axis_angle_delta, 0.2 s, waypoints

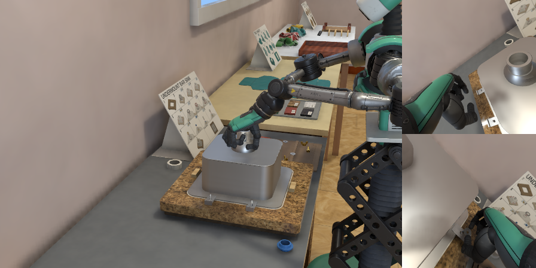R 510 95 843, 0 0 -100, 98 19 0, 8, tips 18 31 106, 18 62 108, 6 45 63, -10 43 56, -22 42 51. L 419 412 990, 1 0 -100, -100 -9 -1, 13, tips 17 -27 106, 17 -67 107, 7 -43 74, -9 -40 66, -21 -39 60. Base. Camera 144 1618 1513, 29 -89 -36, -95 -31 0

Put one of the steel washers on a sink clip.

right position: 0.1 0.4 -0.3; rotation: 0.30 -0.92 0.26 0.1; gripper: 0.0; thumb: 0.0 0.7 -0.3; index: 0.1 -0.7 -0.4; middle: 0.0 0.0 0.0; ring: 0.0 0.0 0.0; little: 0.0 0.0 0.0
left position: 0.0 0.0 0.0; thumb: 0.0 0.0 0.1; index: 0.0 0.0 0.0; middle: 0.0 0.0 0.0; ring: 0.0 0.0 0.0; little: 0.0 0.0 0.0
